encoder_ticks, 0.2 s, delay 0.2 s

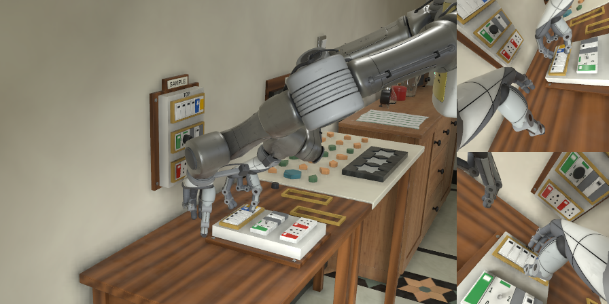R joints 67 15 -101 92 30 -82 124, 586 67 78, 0 0 -100, 97 -25 0, 40, tips 14 23 134, 26 79 135, 7 79 135, -11 43 71. L joints 57 59 -84 95 87 -26 -19, 640 248 100, 0 0 -100, -50 87 0, 83, tips 10 -1 134, 25 -101 136, 7 -100 136, -11 -44 71. Torso joints 870. Camera 269 1413 647, 25 -92 -29, -96 -26 2
2808,2220,895,3091,2384,1113,3457,40,14,23,134,26,79,135,7,79,135,-11,43,71,2696,2724,1091,3131,3042,1752,1834,83,10,-1,134,25,-101,136,7,-100,136,-11,-44,71,870

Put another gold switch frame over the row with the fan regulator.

2810,2240,890,3119,2374,1119,3447,51,13,16,134,26,85,135,7,86,135,-10,43,71,2696,2725,1091,3132,3040,1752,1837,84,11,-1,134,25,-101,136,7,-100,136,-11,-44,71,870
